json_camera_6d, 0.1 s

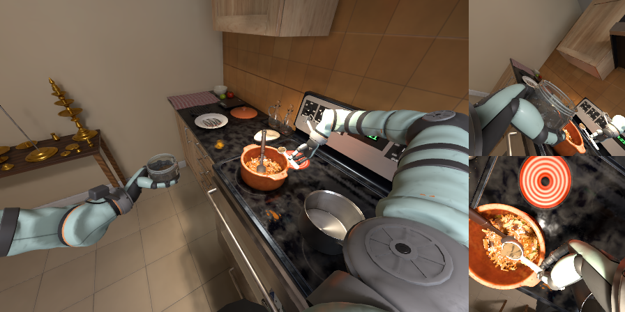R 229 15 677, -88 47 9, 42 66 63, 0, tips 13 32 103, 18 41 104, 4 44 104. L -167 45 449, 93 -13 34, 35 58 -74, 53, tips 13 -6 104, 17 -73 104, 5 -71 106. Base. Camera 577, 2 -78 -62
{"right": {"position": [0.229, 0.015, 0.677], "rotation": [-0.234, -0.586, 0.775, 0.416, 0.661, 0.625], "gripper": 0.000, "thumb": [0.013, 0.032, 0.103], "index": [0.018, 0.041, 0.104], "middle": [0.004, 0.044, 0.104]}, "left": {"position": [-0.167, 0.045, 0.449], "rotation": [0.103, -0.808, -0.580, 0.348, 0.576, -0.740], "gripper": 0.053, "thumb": [0.013, -0.006, 0.104], "index": [0.017, -0.073, 0.104], "middle": [0.005, -0.071, 0.106]}, "base": [0.000, 0.000, 0.000]}

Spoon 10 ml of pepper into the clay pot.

{"right": {"position": [0.227, 0.013, 0.676], "rotation": [-0.219, -0.584, 0.782, 0.595, 0.555, 0.581], "gripper": 0.000, "thumb": [0.017, 0.056, 0.091], "index": [0.016, 0.021, 0.092], "middle": [0.004, 0.038, 0.101]}, "left": {"position": [-0.167, 0.045, 0.450], "rotation": [0.103, -0.808, -0.580, 0.348, 0.576, -0.740], "gripper": 0.038, "thumb": [0.016, -0.043, 0.096], "index": [0.017, -0.049, 0.102], "middle": [0.004, -0.048, 0.100]}, "base": [0.000, 0.000, 0.000]}
